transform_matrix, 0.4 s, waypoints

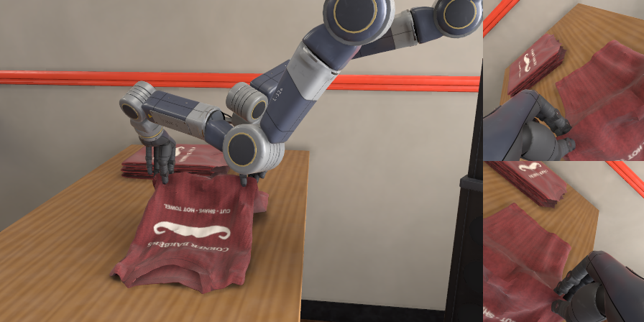R 427 114 939, 3 2 -100, 57 -82 0, 2, tips 15 33 125, 22 50 126, 1 50 126, -13 47 122, -27 49 109. L 589 225 935, 0 0 -100, -57 82 0, 3, tips 15 -35 125, 21 -52 126, 5 -53 126, -13 -49 122, -28 -49 109. Base. Camera -335 941 1309, 66 -70 -28, -73 -68 0
right matrix: 0.823 0.567 0.026 0.427 0.567 -0.824 0.015 0.114 0.030 0.002 -1.000 0.939; gripper: 0.002; thumb: 0.015 0.033 0.125; index: 0.022 0.050 0.126; middle: 0.001 0.050 0.126; ring: -0.013 0.047 0.122; little: -0.027 0.049 0.109
left matrix: -0.824 -0.567 -0.002 0.589 -0.567 0.824 0.000 0.225 0.002 0.001 -1.000 0.935; gripper: 0.003; thumb: 0.015 -0.035 0.125; index: 0.021 -0.052 0.126; middle: 0.005 -0.053 0.126; ring: -0.013 -0.049 0.122; little: -0.028 -0.049 0.109
base: 0.000 0.000 0.000

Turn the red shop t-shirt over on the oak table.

right matrix: 0.823 0.567 0.026 0.427 0.567 -0.824 0.016 0.114 0.030 0.002 -1.000 0.976; gripper: 0.000; thumb: 0.020 0.073 0.106; index: 0.019 0.029 0.115; middle: 0.005 0.038 0.119; little: -0.027 0.050 0.109
left matrix: -0.824 -0.567 -0.003 0.589 -0.567 0.824 0.000 0.224 0.002 0.002 -1.000 0.972; gripper: 0.000; thumb: 0.020 -0.073 0.105; index: 0.019 -0.029 0.115; middle: 0.005 -0.041 0.120; ring: -0.012 -0.047 0.121; little: -0.028 -0.050 0.109
